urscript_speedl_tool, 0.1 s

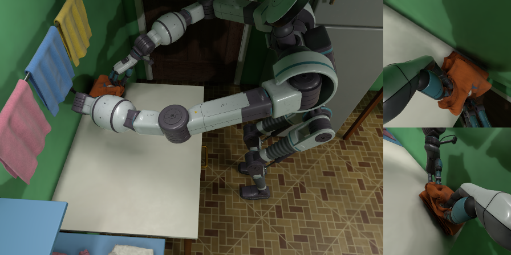R -363 1112 1100, -21 97 -10, -86 -24 -45, 3, tips 23 61 151, 30 82 154, 6 86 154. L -430 1103 973, 37 34 86, 37 -91 20, 0, tips 19 -47 154, 34 -61 154, 5 -65 155. Base. Camera 1963, 1 81 59, 100 -1 0

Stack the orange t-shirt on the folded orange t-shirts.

speedl(in_tool([-0.002, 0.006, 0.001, 0.00, 0.00, 0.00]), a=5) # right
rq_move(255) # right
set_thumb([0.000, 0.000, 0.000]) # right
set_index([0.000, 0.000, 0.000]) # right
set_middle([0.000, 0.000, 0.000]) # right
speedl(in_tool([0.000, 0.000, 0.000, 0.00, 0.00, 0.00]), a=5) # left
rq_move(255) # left
set_thumb([-0.008, 0.045, 0.020]) # left
set_index([0.003, -0.023, 0.016]) # left
set_middle([0.000, -0.010, 0.005]) # left
set_base([0.000, 0.000, 0.00])
